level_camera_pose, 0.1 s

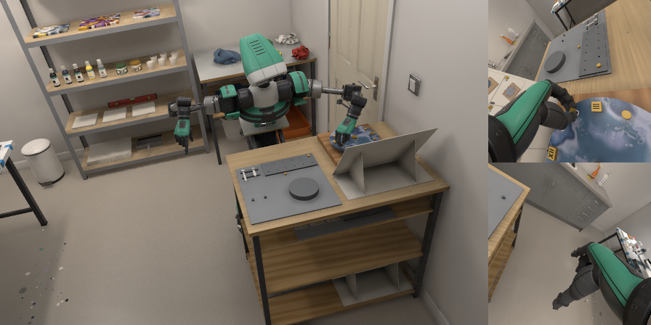R -408 1069 1648, 0 100 0, -14 0 -99, 70, tips 15 -12 123, 16 102 125, 6 44 74, -10 40 66, -22 39 60. L 361 1154 1670, 0 100 1, 75 -1 66, 6, tips 15 -37 124, 23 -57 125, 7 -58 125, -10 -42 56, -22 -42 51. Base. Camera 1246, -7 59 81, 99 12 0
R398767662500600500486500401070t500500500i500500500m500500500r500500500l500500500 L590789668500600501575499566006t500500500i500500500m500500500r500500500l500500500 B500500500

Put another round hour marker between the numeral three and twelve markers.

Ri500503499 L591789668500600501575499566000t501490496i499504499m500505498l501500500
